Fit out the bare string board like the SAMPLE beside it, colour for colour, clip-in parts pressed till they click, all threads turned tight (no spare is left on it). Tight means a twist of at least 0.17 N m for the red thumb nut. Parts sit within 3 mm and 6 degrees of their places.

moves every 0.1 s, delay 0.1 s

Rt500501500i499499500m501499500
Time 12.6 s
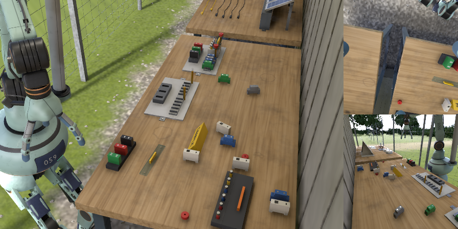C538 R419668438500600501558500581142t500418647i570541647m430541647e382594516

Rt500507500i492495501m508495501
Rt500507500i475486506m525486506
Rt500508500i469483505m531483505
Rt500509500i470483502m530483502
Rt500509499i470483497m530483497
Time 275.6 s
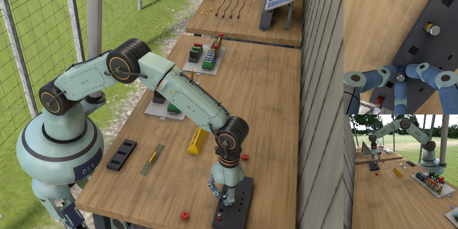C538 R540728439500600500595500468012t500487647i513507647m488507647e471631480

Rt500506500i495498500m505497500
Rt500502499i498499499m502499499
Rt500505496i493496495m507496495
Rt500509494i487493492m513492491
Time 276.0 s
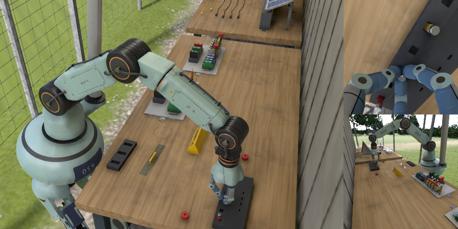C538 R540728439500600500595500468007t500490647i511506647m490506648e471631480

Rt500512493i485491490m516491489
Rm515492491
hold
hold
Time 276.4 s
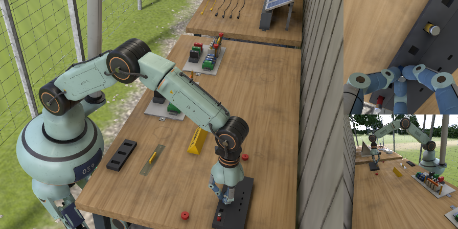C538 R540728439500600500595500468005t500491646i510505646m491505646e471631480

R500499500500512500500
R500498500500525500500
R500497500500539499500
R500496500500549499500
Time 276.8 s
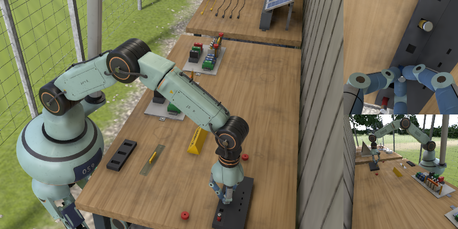C538 R540727439500600500578500437005t500491646i510505646m491505646e471631480

R500495500501553500500
R500494500501552500500
R500494500500544500500
R500494500500533500500
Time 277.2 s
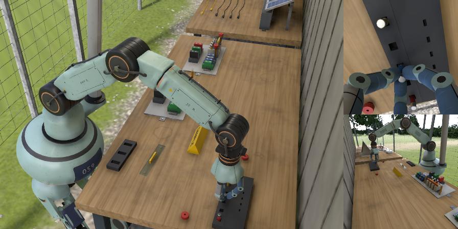C538 R540725439500600500522500402005t500491646i510505646m491505646e470630480

R500496500500518500500
hold
hold
R500492504500500500500
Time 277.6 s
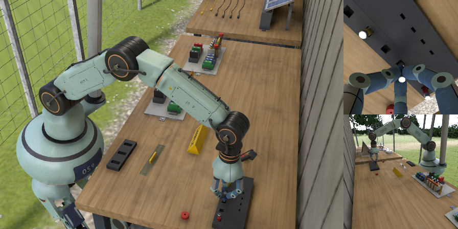C538 R540724439500600500499500400005t500491646i510505646m491505646e470630480

R498485511500499500500
R495483529500495500500
R493486546500490500500
R492489557500486500500
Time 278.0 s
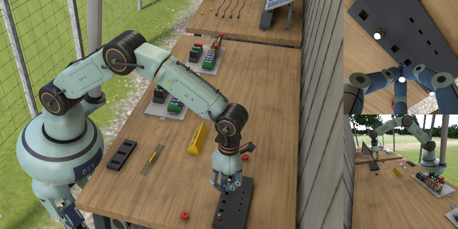C538 R539718448500600500504500400005t500491646i510505646m491505646e466622487

R491493561500484500500m515493491
R491495562500481500500
R491495561501480500500
R491495561501479500500
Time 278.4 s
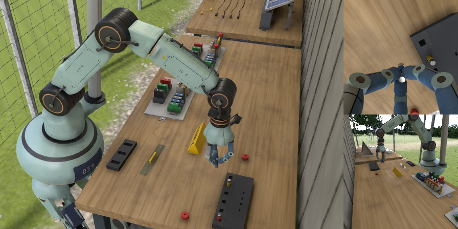C538 R536715475501600499530499405005t500491646i510505646m491505646e460612499

R491495562500477500500
R491495561500476500500
R491495560500475500500
R491495561500474500500
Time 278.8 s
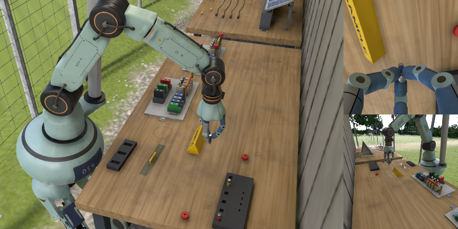C538 R532713501502600499561498421005t500491646i510505646m491505646e455607508

R491495562501474500500
R491495561501475500500
R491495562500475500500
R491495561500475500500
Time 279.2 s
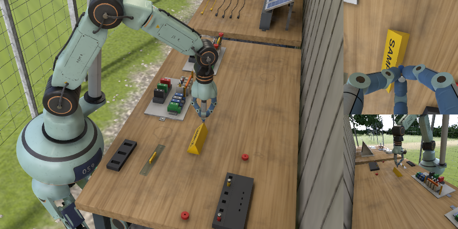C538 R529711528502600499587497450005t500491646i510505646m491505646e453604517

R491495561500475500500
R491495562500476500500
R491495562500478500500
R491495561500479500500
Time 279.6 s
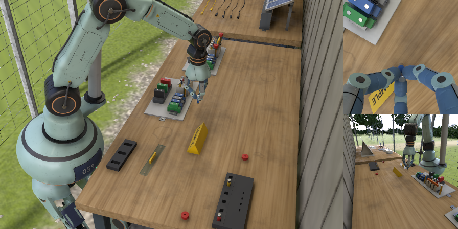C538 R525708555503600498599497485005t500491646i510505646m491505646e453605526

R491495561500480500500
R491495562501482500500t500510495m516494491
R491496561501485500500
R492496555500489500500
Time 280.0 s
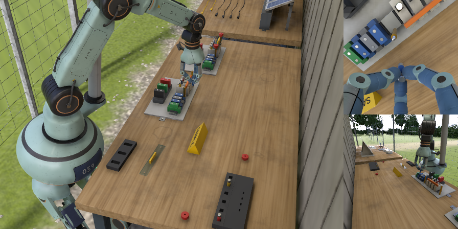C538 R522706582503600499599497513005t500491646i510505646m491505646e455608538

R493496549500492500500
R495497535
R497498520501499500500
R498499509
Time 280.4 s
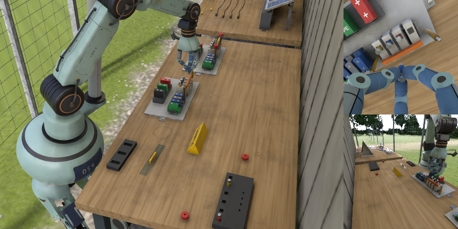C538 R519705601504600499597497523005t500491646i510505646m491506646e457612546

hold
R500500500
hold
B499501500
B492504500
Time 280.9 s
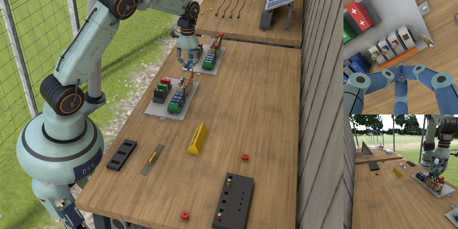C538 R519704602504600499597497523005t500491646i510505646m491506646e457612547

B482509500
B476513500
B480511500
hold
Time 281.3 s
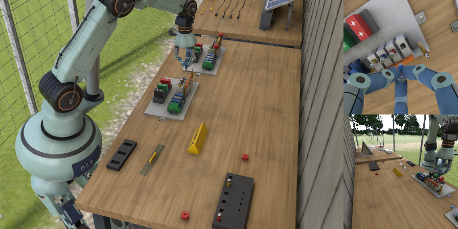C538 R515704610504600499597497523005t500491646i510505646m491506646e453612555

hold
hold
hold
hold
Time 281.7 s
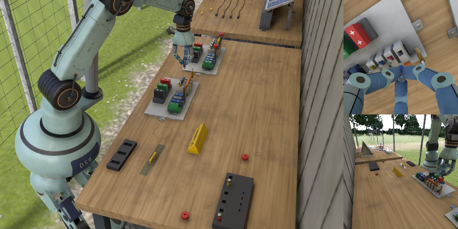C538 R515704610504600499597497523005t500491646i510505646m491506646e453612555

Ri484492490m515493491
hold
hold
hold
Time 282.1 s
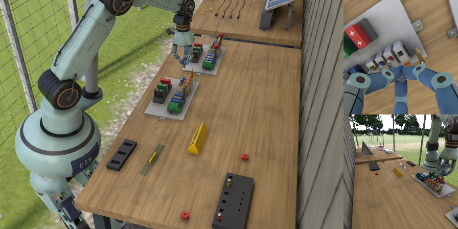C538 R515704611504600499597497523005t500491646i510506646m491505646e453612555

R500505500
R500511500
R500512500
R500510500
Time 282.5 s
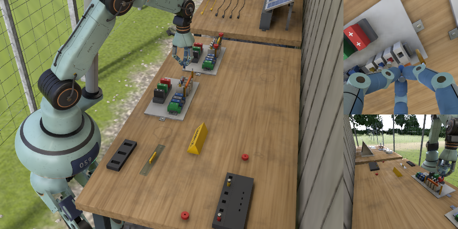C538 R515707611504600499597497523005t500491646i510506646m491505646e454613556

R500506500
hold
hold
hold
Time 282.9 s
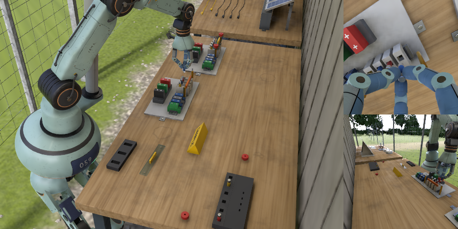C538 R515710611504600499597497523005t500491646i510506646m491505646e454613556

R500506500
R500511499
R501512499
R501511500
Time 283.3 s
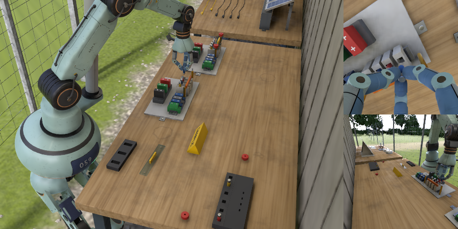C538 R515714610504600499597497523005t500491646i510506646m491505646e455614557

R500507500
hold
hold
hold
hold
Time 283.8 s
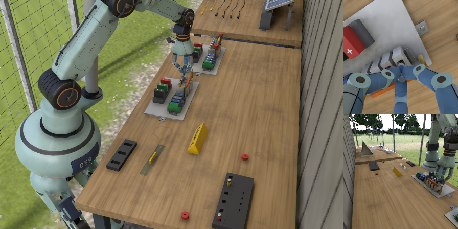C538 R515715610504600499597497523005t500491646i510506646m491505646e455615557

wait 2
R500501500
R500503500
R500505500500499500500
R500505500
R500505500
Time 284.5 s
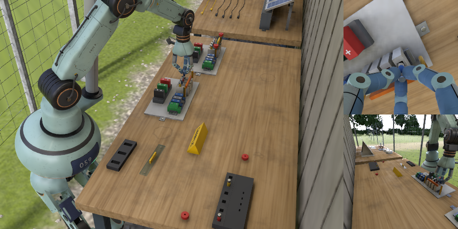C538 R515717611504600499597497524005t500491646i510506646m491505646e456615557

R500505500
R500505500
R500505500
R500506500
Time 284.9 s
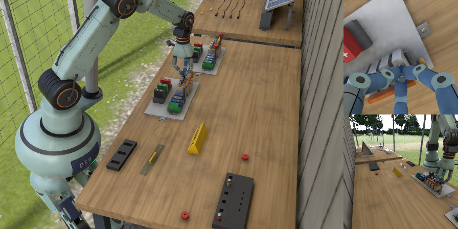C538 R515719611504600499597497524005t500491646i510506646m491505646e457616558

R500506500
R500505500
R500505500
R500504500
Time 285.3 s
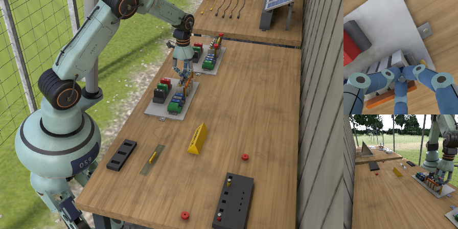C538 R515721610504600499597497524005t500491646i510506646m491505646e457617558

hold
hold
R500500500
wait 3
R500500500
hold
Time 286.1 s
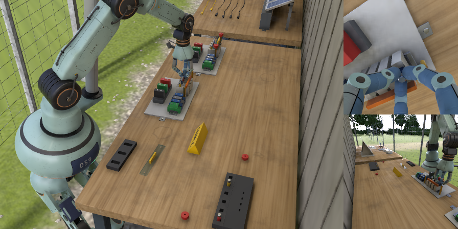C538 R515721610504600499597497524005t500491646i510506646m491505646e457616558

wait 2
Rt500507497i489494494m511495494
Rt500502499i497498498m503499498
Rt500499500i501501500m499501500
Rt500497500i503502500m497502500
Rt500494500i504502500m496502500
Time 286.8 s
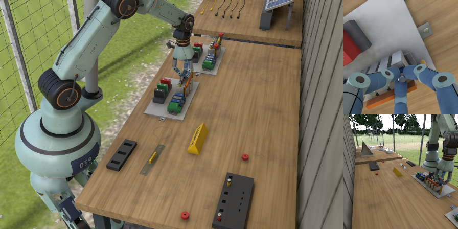C538 R515721610504600499597497524009t500489646i512507646m489507646e457616558

Rt500486500i510506500m490506500
Rt500489500i507504500m492505500
Rm494503500
Rt500499500
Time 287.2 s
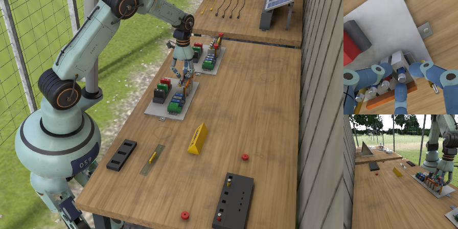C538 R515721610504600499597497524029t500477646i519511646m481511646e457616558

hold
hold
hold
R500499500
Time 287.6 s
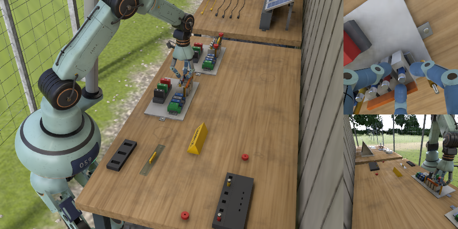C538 R515721610504600499597497524029t500477646i520511646m480511646e457616558

R500492499
R500482497
R502470489500501500500
R504464477500502500500
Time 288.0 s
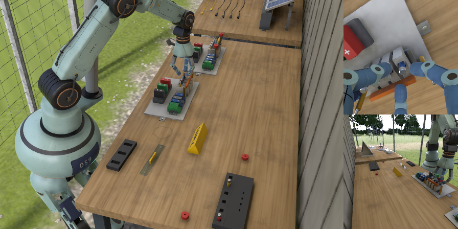C538 R515713608504600499597496523030t500477646i520511646m480511646e455613555

R507476461500503500500
R509493448500505501500
R510504443500507501500
R508507443500508500500
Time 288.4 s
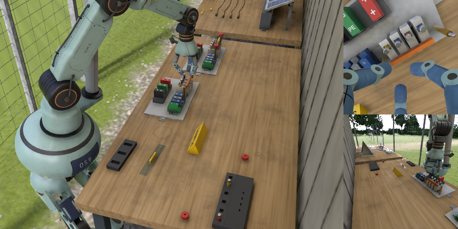C538 R519709585503600500599497515030t500477646i520511646m480511646e452608543

R506508442500509500500
R504509442500509501500
R501509443499510501500
R499509442499511501500
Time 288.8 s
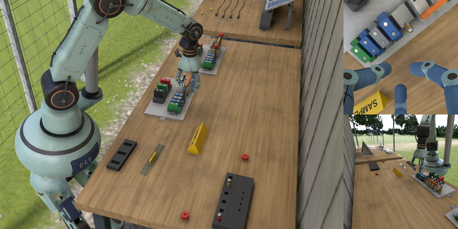C538 R520712563502600500600498502030t500477646i520511646m480511646e449605533

R495508443500510501500
R492508443500510500500
R488509444499510500500
R484509445499511501500
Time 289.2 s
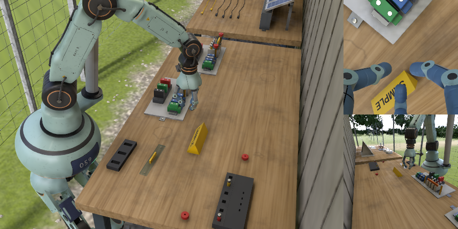C538 R515716535501600500599499485030t500477646i520511646m480511646e445603524

R480508448499510501500
R475509449499510501500
R470508451499509501500
R467508452500508501500
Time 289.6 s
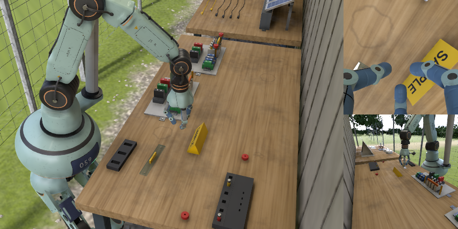C538 R504719515500600500596500472030t500477646i520511646m480511646e438600517

R466508454500507501500
R466508456499506501500
R469507460499505501500
R474506466499503500500
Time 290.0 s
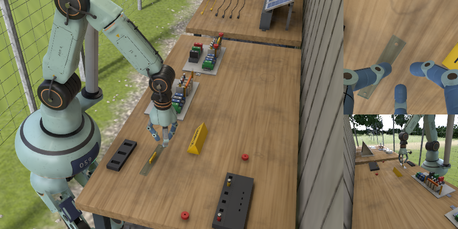C538 R490723497500600501593501463030t500477646i520511646m480511646e431598513

R483504476
R490502486499501501500
R496501494
R499501498
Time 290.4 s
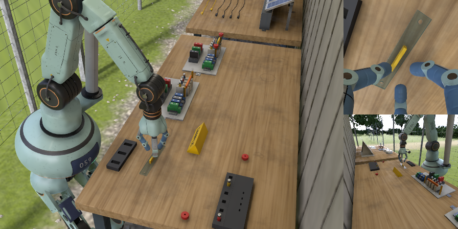C538 R484724489499600500592501461030t500477646i520511646m480511646e429598512

hold
hold
R500505502
R499510504
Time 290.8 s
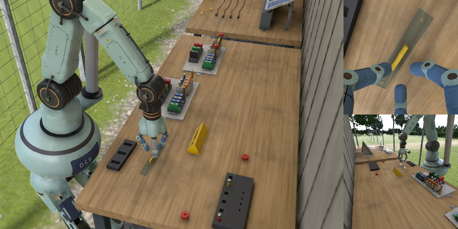C538 R484725490499600500592501461030t500477646i520511646m480511646e430598512

R499516505500500499500
R499519504
R499517503
R500511501
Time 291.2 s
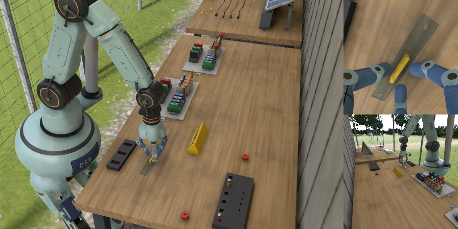C538 R484732491500600500592500461030t500477646i520511646m480511646e435600510

R500505500
hold
hold
Rt500506502i495497501m505497501
hold
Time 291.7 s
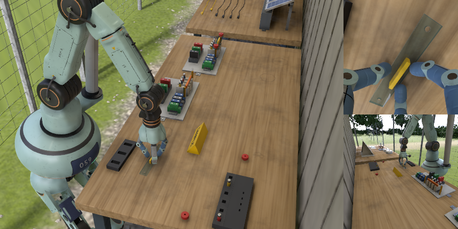C538 R484733491500600500592500461028t500478647i519511647m481511647e436600510

Rt500506502
Rt500509499i495497499m505497499
Rt500509498
hold
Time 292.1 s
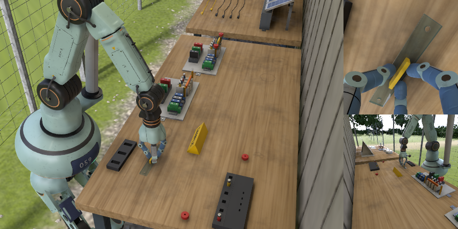C538 R484733491500600500592500461014t500487648i514508647m486508647e436600510

Rt500507498i497498500m503498500
Rt500509497i496497500m504497500
Rt500511496i495495499m506496499
Rt500512494i494494497m506494497
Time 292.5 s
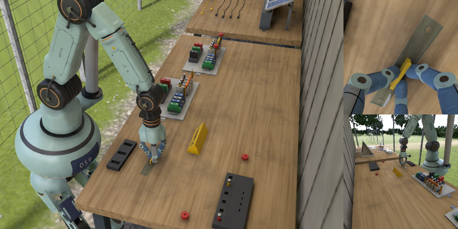C538 R484733491500600500592500461011t500491648i512509648m488509648e436600510

Rt500512493i494492496m506492496
Rt500512492i496491496m504491496
hold
R500498500
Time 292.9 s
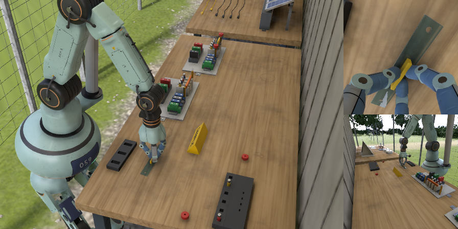C538 R484733491500600500592500461009t500491647i512508648m489508648e436600510

R500496501
R503492504
R508489509
R519487521500499500500
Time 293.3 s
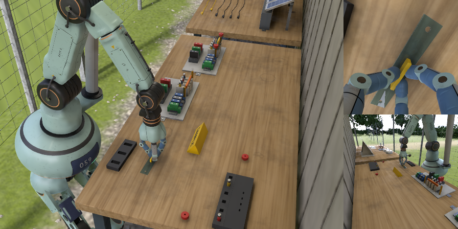C538 R485731492500600500592500461009t500491647i512508647m489508647e434599511

R529487532
R535487538500499500500
R536488542500499500500
R535488544
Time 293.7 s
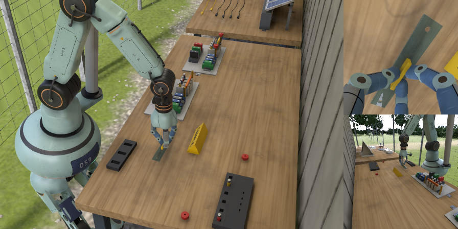C538 R498725506500600499593500463009t500491647i512508647m489508647e438600515

R534489545501498500500
R532488547
R529488548501498499500
R526488549
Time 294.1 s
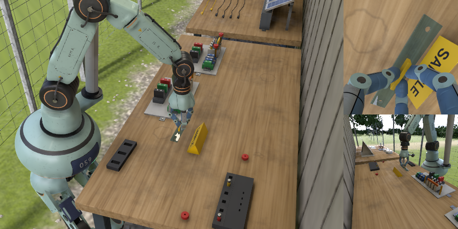C538 R513720526500600499594500465009t500491647i512508647m489508647e446603521

R523488551501499499500
R519488553501498500500
R514488554500498500500
R508488555500498500500
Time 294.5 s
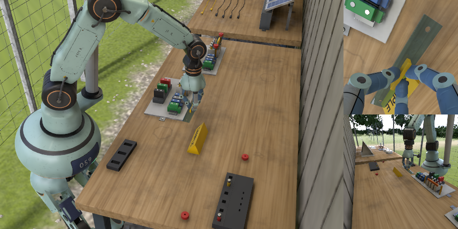C538 R522715549500600499594500467009t500491647i512508647m489508647e452606530

R503488555
R498488555501499499500
R494488556501499499500
R492489555501499500500
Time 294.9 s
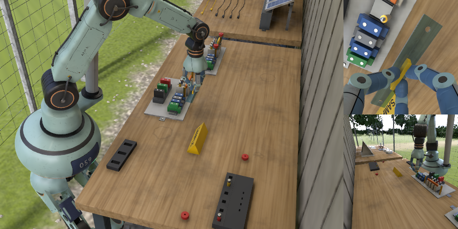C538 R523709573501600499595499469009t500491647i512508647m489508647e453608539

R492490555
R492496549501499500500
R493503541
R496509525
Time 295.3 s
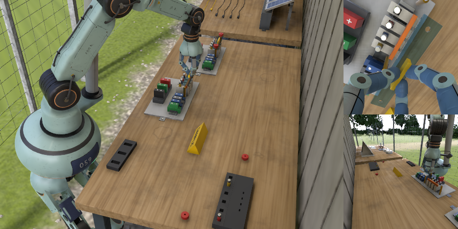C538 R520707595501600499596499470009t500491647i512508647m489508647e455612549

R499511511
R500507502
hold
hold
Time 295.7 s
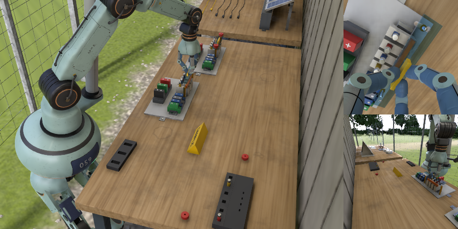C538 R520710600501600499596499470009t500491647i512508647m489508647e456613551

R500500500
hold
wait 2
R500501500499500500500
R501503499499501499500
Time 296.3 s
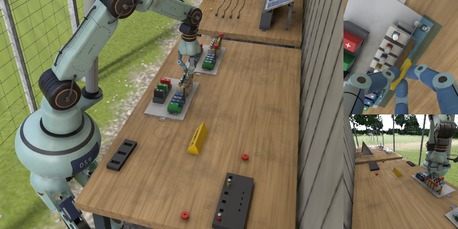C538 R520710600501600499596499470009t500491647i512508647m489508647e456613551

R501505499499501498500
R500504499
R500504500499500500500
R500503500
